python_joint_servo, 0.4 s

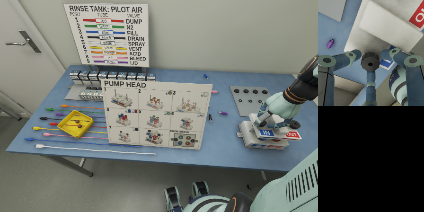R joints 47 2 120 10 51 144, 247 -267 138, 1 0 -100, -96 29 -1, 41, tips 0 -28 146, 24 14 146, -25 14 146. Torso joints 220. Base. Head -10 53. Camera 48 197 610, 59 -11 -80, -17 -98 0
arm.servo_j([0.826, 0.033, 2.098, 0.171, 0.894, 2.513])
arm.gripper.move(0.041)
arm.move_thumb(0.000, -0.028, 0.146)
arm.move_index(0.024, 0.014, 0.146)
arm.move_middle(-0.025, 0.014, 0.146)
torso.move(0.220)
base.move(0.000, 0.000, 0.000)
head.move(-0.176, 0.926)

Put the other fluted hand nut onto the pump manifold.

arm.servo_j([0.824, 0.032, 2.099, 0.171, 0.894, 1.649])
arm.move_middle(-0.024, 0.014, 0.146)
